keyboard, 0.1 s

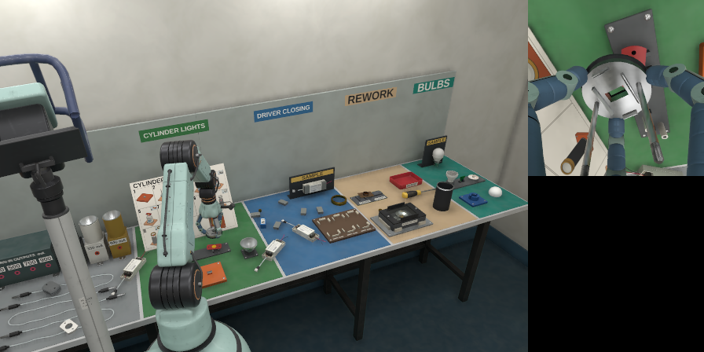R -266 996 1310, 0 100 0, -47 0 -88, 61, tips 0 -38 146, 34 20 146, -32 19 146. Base. Camera 1082, -3 49 87, 100 5 0

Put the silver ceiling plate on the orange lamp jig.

> x15 B -1 3 0.0
